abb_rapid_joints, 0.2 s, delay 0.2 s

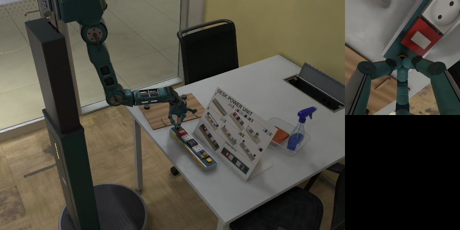R joints 19 5 84 19 -52 150, 455 -94 69, 0 1 -100, -100 -7 -1, 2, tips 0 -9 152, 8 5 152, -8 5 152. Torso joints 806. Base. Camera -442 -1306 1323, 46 64 -62, 83 -56 2
MoveAbsJ [18.6,4.5,83.5,19.2,-52.0,150.4], vmax, fine, tool0;
g_MoveTo 2.3;
Set_thumb [0.0,-9.4,151.9];
Set_index [7.9,4.6,151.7];
Set_middle [-8.5,4.9,151.9];
Set_torso [805.7];
Set_base [0.0,0.0,0.0];

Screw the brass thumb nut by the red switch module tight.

MoveAbsJ [19.4,4.4,84.7,22.4,-54.6,144.1], vmax, fine, tool0;
g_MoveTo 7.7;
Set_thumb [0.0,-11.4,153.9];
Set_index [10.9,6.6,153.8];
Set_middle [-10.5,5.9,153.9];
Set_base [0.1,0.0,0.0];
